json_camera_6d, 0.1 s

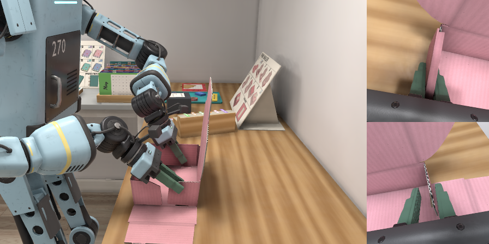R -13 156 909, 78 60 18, -2 30 -95, 26. L -2 114 1147, 52 82 25, -5 32 -95, 9. Base. Camera 494, 1 -95 -31
{"right": {"position": [-0.013, 0.156, 0.909], "rotation": [0.627, -0.739, -0.247, -0.018, 0.303, -0.953], "gripper": 0.026}, "left": {"position": [-0.002, 0.114, 1.147], "rotation": [0.855, -0.476, -0.208, -0.053, 0.318, -0.947], "gripper": 0.009}, "base": [0.000, 0.000, 0.000]}

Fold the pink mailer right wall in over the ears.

{"right": {"position": [-0.014, 0.124, 0.899], "rotation": [0.667, -0.705, -0.242, -0.026, 0.302, -0.953], "gripper": 0.026}, "left": {"position": [-0.002, 0.119, 1.148], "rotation": [0.855, -0.476, -0.208, -0.053, 0.318, -0.947], "gripper": 0.007}, "base": [0.000, 0.000, 0.000]}
